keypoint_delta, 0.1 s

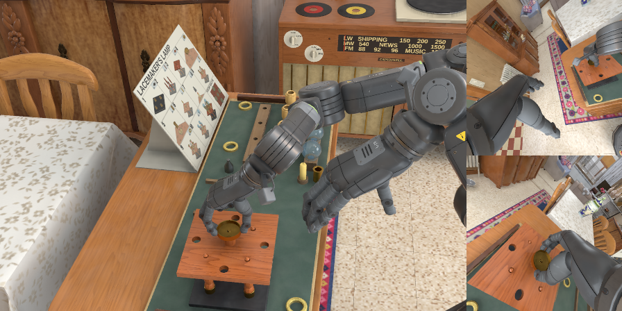R -57 810 798, 0 100 0, -100 0 8, 45, tips 14 16 124, 24 76 125, 6 77 126, -11 43 56, -22 42 51. L 140 562 579, 0 100 0, 100 0 4, 96, tips 15 12 123, 21 -106 124, 4 -106 125, -13 -107 122, -28 -104 102. Base. Camera 994, -4 61 79, 100 6 0

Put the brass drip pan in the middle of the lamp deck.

R500505500486499502516499499t502515498i499493499m500492498r500500500l500500500 L500500500500500500500500500 B500500500
